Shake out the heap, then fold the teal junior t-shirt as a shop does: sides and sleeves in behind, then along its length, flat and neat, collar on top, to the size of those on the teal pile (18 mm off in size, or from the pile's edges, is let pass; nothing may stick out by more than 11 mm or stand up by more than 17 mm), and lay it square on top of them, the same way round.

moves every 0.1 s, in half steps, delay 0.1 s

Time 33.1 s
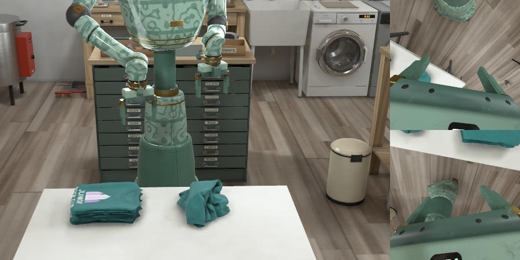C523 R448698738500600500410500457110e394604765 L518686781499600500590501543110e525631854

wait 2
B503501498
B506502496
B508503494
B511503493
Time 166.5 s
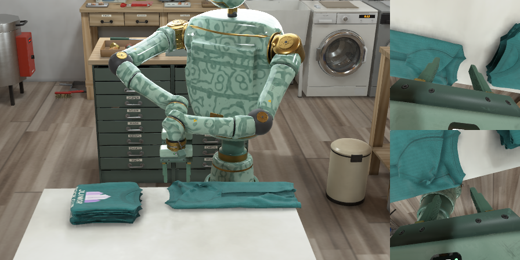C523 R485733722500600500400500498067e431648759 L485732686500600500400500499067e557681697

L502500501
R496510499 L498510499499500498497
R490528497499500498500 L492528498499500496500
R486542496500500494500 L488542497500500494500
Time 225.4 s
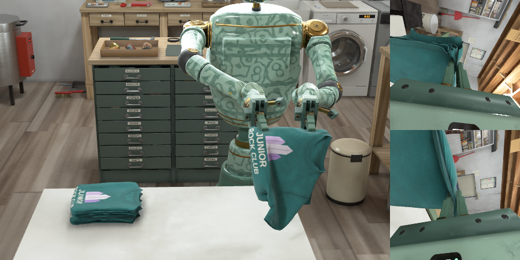C523 R552665631511518402502402483009e497639736 L587663632491518402498402482007e628671748

B522500500
B520500500
B518500500
B517500500
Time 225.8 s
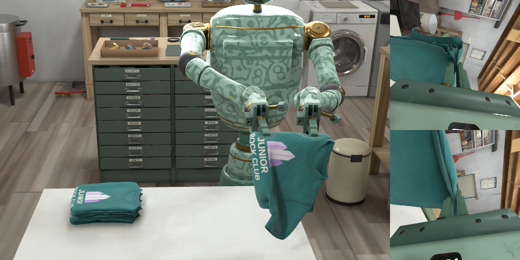C523 R552665622511518402502402482009e497639727 L588663623491518402498402482007e628671739

B515500500
B512500500
B509500500
B507500500
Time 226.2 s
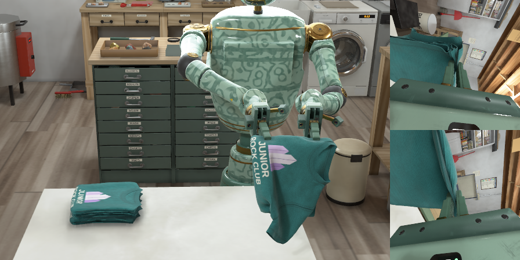C523 R552665616511518402502402482009e497639720 L588664617491518402498402482007e628671733

hold
hold
hold
hold
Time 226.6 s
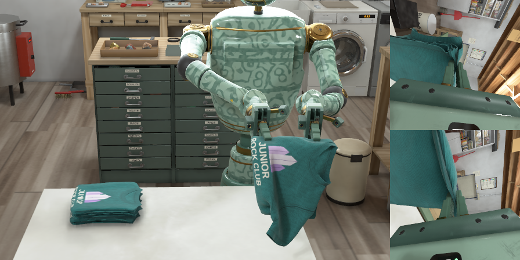C523 R552665615511518402502402483009e497639719 L588663616491518402498402482007e628671731

hold
hold
hold
hold
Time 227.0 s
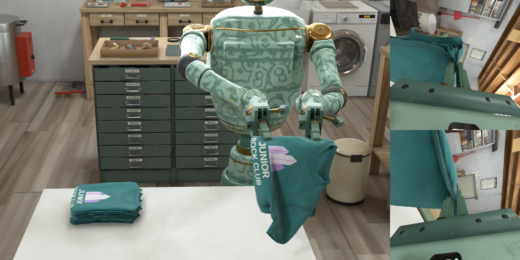C523 R552665615511518402502402483009e497639719 L588663616491518402498402482007e628671731

hold
hold
hold
hold
